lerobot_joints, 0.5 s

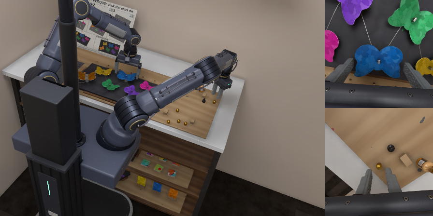R joints 37 49 26 57 -39 74 26, 561 -471 920, 0 1 -100, 58 81 0, 28. L joints -23 51 6 84 -30 61 55, 494 7 918, -1 7 -100, -16 98 7, 105. Torso joints 524. Base. Camera -795 -530 1905, 74 18 -65, 34 -93 13
{"right_j1.pos": 36.6, "right_j2.pos": 48.7, "right_j3.pos": 25.6, "right_j4.pos": 57.0, "right_j5.pos": -39.4, "right_j6.pos": 73.8, "right_j7.pos": 25.6, "right_grip.pos": 25, "left_j1.pos": -22.7, "left_j2.pos": 51.4, "left_j3.pos": 6.2, "left_j4.pos": 83.6, "left_j5.pos": -29.8, "left_j6.pos": 60.6, "left_j7.pos": 55.0, "left_grip.pos": 96, "t1.pos": 524.0, "forward.pos": 0.0, "left.pos": 0.0, "turn_left.pos": 0.0}

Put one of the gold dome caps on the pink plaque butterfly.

{"right_j1.pos": 37.0, "right_j2.pos": 51.4, "right_j3.pos": 24.6, "right_j4.pos": 57.1, "right_j5.pos": -39.9, "right_j6.pos": 70.7, "right_j7.pos": 25.7, "right_grip.pos": 25, "left_j1.pos": -21.7, "left_j2.pos": 46.2, "left_j3.pos": 6.9, "left_j4.pos": 82.6, "left_j5.pos": -28.3, "left_j6.pos": 65.8, "left_j7.pos": 51.6, "left_grip.pos": 96, "t1.pos": 524.0, "forward.pos": 0.0, "left.pos": 0.0, "turn_left.pos": 0.0}
